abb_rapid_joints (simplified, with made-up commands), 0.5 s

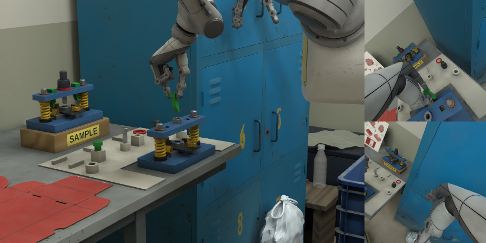R joints -30 74 70 131 -89 103 -141, 287 -456 312, -11 12 -99, 94 -31 -14, 104, tips 9 -10 133, 25 112 135, 7 113 135, -11 113 131. L joints 116 20 -108 123 60 -57 120, 456 -152 156, -13 5 -99, -93 34 14, 5, tips 16 -36 134, 17 -65 135, 7 -48 68, -11 -47 60. Torso joints 706. Camera 89 1317 466, 22 -94 -25, -97 -23 -1
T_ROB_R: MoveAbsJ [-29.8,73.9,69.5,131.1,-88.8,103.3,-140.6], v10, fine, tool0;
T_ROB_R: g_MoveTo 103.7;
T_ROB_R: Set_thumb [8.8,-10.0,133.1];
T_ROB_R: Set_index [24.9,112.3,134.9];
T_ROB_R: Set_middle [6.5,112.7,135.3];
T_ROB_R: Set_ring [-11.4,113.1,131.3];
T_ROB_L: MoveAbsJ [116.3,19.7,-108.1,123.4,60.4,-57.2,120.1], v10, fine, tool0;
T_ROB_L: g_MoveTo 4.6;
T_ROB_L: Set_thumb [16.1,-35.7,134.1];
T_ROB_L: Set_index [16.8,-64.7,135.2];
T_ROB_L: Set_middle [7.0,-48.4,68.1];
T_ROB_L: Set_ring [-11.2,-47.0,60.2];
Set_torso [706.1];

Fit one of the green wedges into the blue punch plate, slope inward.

T_ROB_R: MoveAbsJ [-29.8,73.9,69.6,131.1,-88.9,103.3,-140.6], v10, fine, tool0;
T_ROB_L: MoveAbsJ [116.6,19.4,-107.9,126.9,61.8,-57.7,122.2], v80, fine, tool0;
T_ROB_L: g_MoveTo 0.0;
T_ROB_L: Set_thumb [17.2,-49.8,129.7];
T_ROB_L: Set_index [18.8,-51.0,130.4];
T_ROB_L: Set_middle [7.0,-47.9,68.4];
T_ROB_L: Set_ring [-11.1,-47.1,60.2];
